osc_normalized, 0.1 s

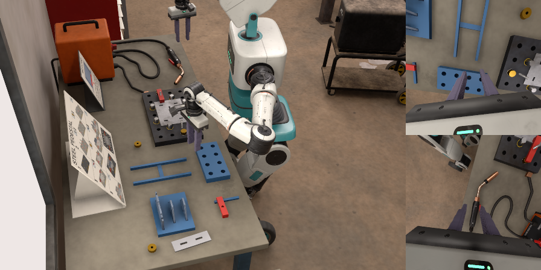R 338 -345 179, 0 0 -100, 95 33 0, 40. L 321 337 90, 0 0 -100, 48 -88 0, 40. Base. Camera 401 1652 1308, -6 -75 -66, -100 7 2

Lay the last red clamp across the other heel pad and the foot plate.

[0.000, 0.000, 0.000, 0.000, 0.000, 0.000, 0.38, -0.046, 0.138, -0.001, 0.000, -0.010, 0.166, 0.38, 0.000, 0.000, 0.000]
